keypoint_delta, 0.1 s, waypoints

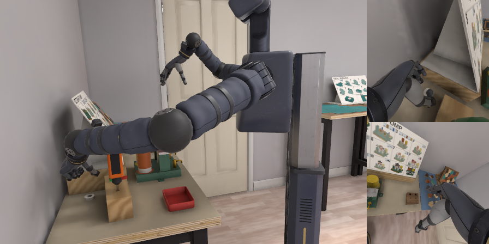R -51 66 1294, 0 100 0, -96 0 28, 96, tips 15 -12 123, 21 106 124, 4 106 125, -13 107 122, -28 104 102. L -346 341 838, 22 84 49, 91 0 -41, 26, tips 16 -18 107, 16 -75 107, 6 -44 75, -10 -40 66, -22 -39 60. Base. Camera 426, -1 20 98, 100 5 0

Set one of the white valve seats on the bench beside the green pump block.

R500500500 L500514500499501501499501500t500500500i500500500m500500500r500500500l501500501
